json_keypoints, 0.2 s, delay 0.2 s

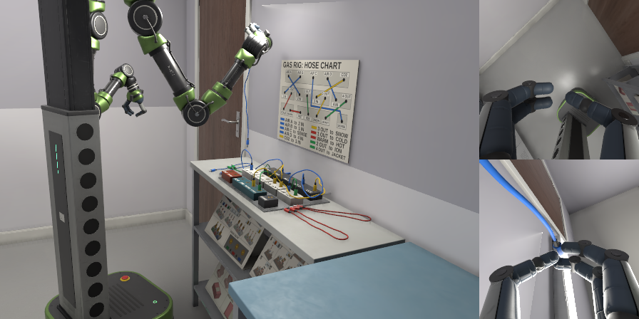R 594 -297 1500, 46 73 50, -88 32 34, 0, tips 0 -9 129, 12 11 132, -12 -1 129. L 358 339 1059, 11 33 -94, 48 -84 -24, 16, tips 0 17 130, 12 -16 131, -12 -16 130. Base. Camera -700 -1442 1334, 71 66 -24, 69 -72 3
{"right": {"points": [538.9, -384.7, 1439.8, 602.8, -299.8, 1496.6, 585.1, -293.5, 1503.4], "thumb": [0.0, -9.1, 129.0], "index": [11.5, 11.3, 131.6], "middle": [-11.5, -1.4, 129.1]}, "left": {"points": [345.8, 299.8, 1171.8, 367.1, 324.3, 1054.9, 349.7, 354.6, 1063.6], "thumb": [0.0, 17.1, 129.8], "index": [11.5, -16.0, 130.7], "middle": [-11.5, -16.1, 130.5]}, "base": [0.0, 0.0, 0.000]}

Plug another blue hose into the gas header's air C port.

{"right": {"points": [544.6, -375.1, 1439.2, 608.4, -290.2, 1495.9, 590.7, -283.8, 1502.8], "thumb": [0.0, -4.8, 126.6], "index": [11.5, 5.8, 128.8], "middle": [-11.5, -3.4, 128.1]}, "left": {"points": [345.5, 300.1, 1171.8, 366.9, 324.4, 1054.9, 349.4, 354.8, 1063.6], "thumb": [0.0, 17.6, 130.0], "index": [11.5, -15.5, 131.1], "middle": [-11.5, -15.3, 130.9]}, "base": [0.0, 0.1, 0.000]}
